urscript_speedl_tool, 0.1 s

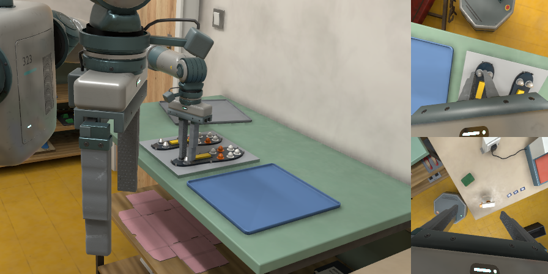R -85 274 470, 0 100 0, -5 0 -100, 128. L -16 551 1287, 1 100 0, -81 1 59, 23. Base. Camera 595, 2 36 93, 100 -7 0

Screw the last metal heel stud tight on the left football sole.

speedl(in_tool([0.000, 0.000, 0.000, 0.00, 0.00, 0.00]), a=5) # right
rq_move(0) # right
speedl(in_tool([0.001, 0.001, 0.025, 0.01, -0.01, -1.35]), a=5) # left
rq_move(209) # left
set_base([0.000, 0.000, 0.00])
